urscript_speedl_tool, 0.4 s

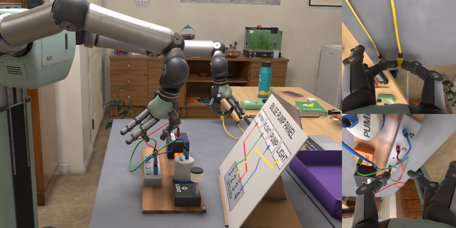R -37 412 1178, -23 93 27, -85 -6 -52, 38, tips 0 -29 145, 23 103 129, 0 27 146, -23 101 130. L 254 504 1767, 16 98 9, -94 13 31, 5, tips 0 14 128, 23 -80 144, 0 -9 130, -23 -83 143. Base. Camera 551, 1 28 96, 100 -3 0

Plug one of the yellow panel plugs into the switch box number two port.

speedl(in_tool([-0.026, -0.007, -0.009, 0.00, -0.01, -0.07]), a=5) # right
rq_move(175) # right
set_thumb([0.000, 0.000, 0.000]) # right
set_index([0.000, 0.000, 0.000]) # right
set_middle([0.000, 0.000, 0.000]) # right
set_ring([0.000, 0.000, 0.000]) # right
speedl(in_tool([0.041, 0.026, -0.024, -0.02, 0.14, 0.00]), a=5) # left
rq_move(255) # left
set_thumb([0.000, 0.000, 0.000]) # left
set_index([0.000, 0.000, 0.000]) # left
set_middle([0.000, 0.000, 0.000]) # left
set_ring([0.000, 0.000, 0.000]) # left
set_base([0.000, 0.000, 0.000])
